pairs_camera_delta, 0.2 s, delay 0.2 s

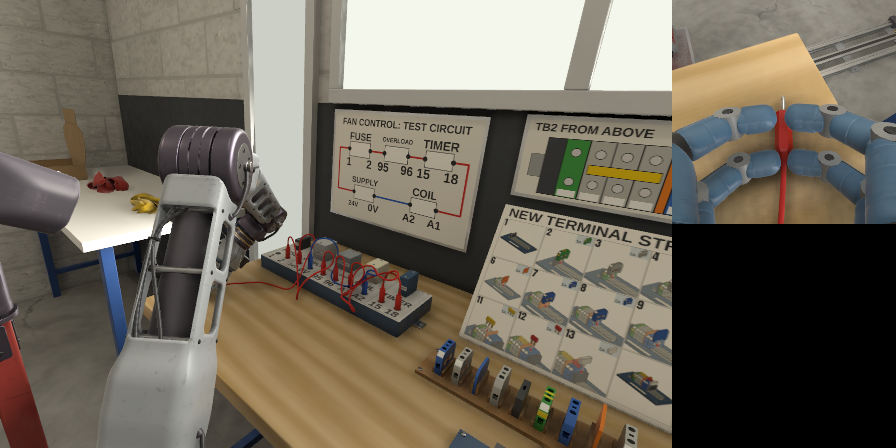R -345 155 838, -68 72 -12, -47 -31 83, 5, tips 18 -12 130, 18 9 131, -18 10 130, -18 -11 130. Base. Camera 1246, 5 -95 -32

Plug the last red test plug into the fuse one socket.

position x=+0 y=+2 z=+1 rotation rx=-0.1 ry=-0.1 rz=+0.1 grip=-5 thumb thumb_x=+0 thumb_y=+8 thumb_z=+0 index index_x=+0 index_y=-5 index_z=+0 middle middle_x=+0 middle_y=+1 middle_z=+0 ring ring_x=+0 ring_y=-1 ring_z=+0
